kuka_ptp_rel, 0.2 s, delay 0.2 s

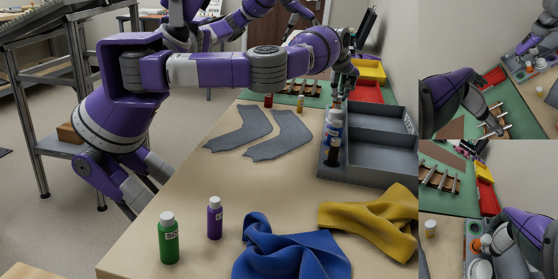R joints 128 3 -85 66 85 -59 10, 607 152 87, 0 0 -100, 59 81 0, 18, tips 15 29 124, 23 63 125, 6 61 125, -10 43 55. L joints 117 77 -42 114 84 -98 33, 466 348 226, 0 0 -100, -100 0 0, 96, tips 15 12 123, 21 -106 124, 4 -106 125, -12 -107 122. Torso joints 301. Base. Camera 473 -967 455, -23 86 -45, 97 26 0

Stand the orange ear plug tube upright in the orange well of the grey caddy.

R: PTP_REL {A1 -0.34, A2 0.12, A3 -0.11, A4 0.17, A5 -0.26, A6 0.25, A7 0.05}
R: GRIP(3.4)
